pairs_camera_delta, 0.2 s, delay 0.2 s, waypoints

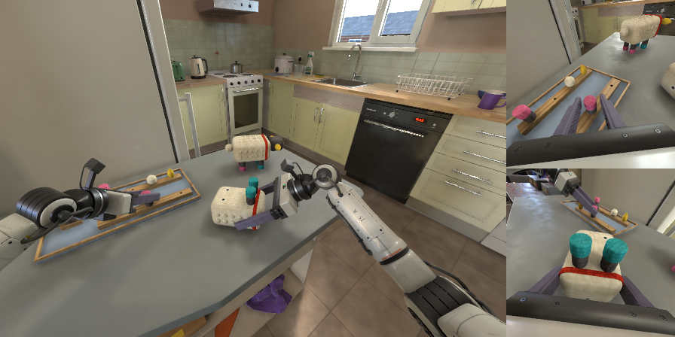R -27 128 592, -81 41 41, 16 -53 83, 102. L -327 85 611, 17 5 98, 98 11 -18, 45. Base. Camera 453, 0 -84 -54

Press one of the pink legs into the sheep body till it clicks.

R: position x=+0 y=+3 z=+1 rotation rx=+0.2 ry=+0.0 rz=+0.0 grip=-10 | L: position x=+0 y=+0 z=+0 rotation rx=+0.3 ry=+0.2 rz=-0.1 grip=-36 | base forward=+0 left=+0 turn_left=+0.0
